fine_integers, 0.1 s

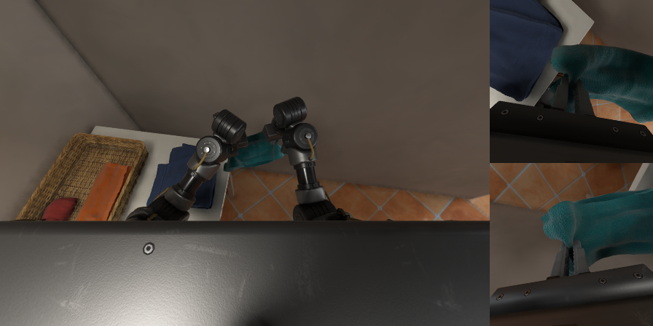R 525 -117 201, 19 5 -98, -28 96 0, 9. L 476 53 200, 19 5 -98, 27 -96 0, 12. Base. Head 0 63. Camera 116 0 817, 45 0 -89, 0 -100 0
52539,-11670,20109,-4172,29186,381,899,47556,5347,20046,-30706,-4237,-3018,1188,0,0,0,-3,10987

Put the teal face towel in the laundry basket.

52347,-11671,20232,-4129,29164,368,673,47373,5355,20152,-30717,-4214,-3064,824,648,0,16,-22,10985
